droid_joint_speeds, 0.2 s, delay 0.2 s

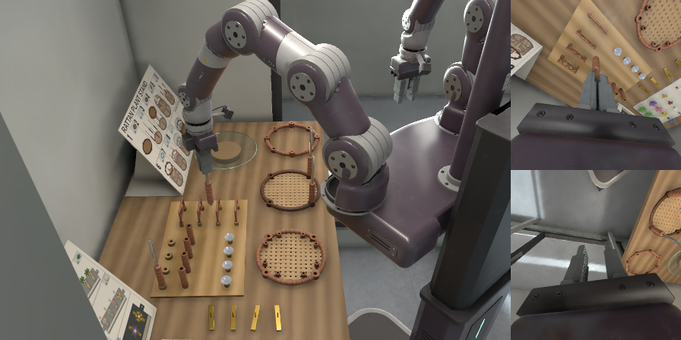R joints 21 -2 28 128 0 25 -1, 290 -274 309, 0 0 -100, 34 94 0, 30. L joints 15 35 20 89 -1 35 68, 472 299 242, -1 1 -100, -99 14 1, 7. Torso joints 813. Base. Camera -391 744 1010, 63 -44 -63, -61 -79 -5

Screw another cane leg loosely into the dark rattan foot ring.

[0.00, 0.00, 0.00, 0.00, 0.00, 0.00, 0.00, 0.68, -0.65, 0.20, -0.11, -0.29, 0.04, 0.21, 1.79, 1.00, 0.000, 0.000, 0.000, 0.00]
